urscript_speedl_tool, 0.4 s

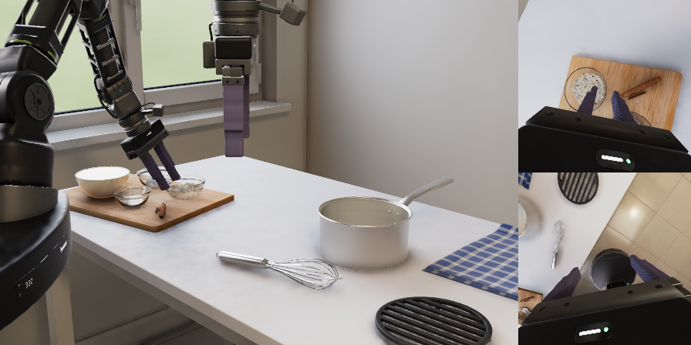R -32 201 920, 0 100 0, -5 0 -100, 110. L -227 452 1586, 45 89 6, -52 32 -80, 34. Camera 525, 0 26 96, 100 1 0

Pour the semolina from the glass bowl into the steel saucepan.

speedl(in_tool([0.000, 0.000, 0.000, 0.00, 0.00, 0.00]), a=5) # right
rq_move(0) # right
speedl(in_tool([-0.008, 0.005, 0.032, 0.00, 0.00, 0.00]), a=5) # left
rq_move(177) # left
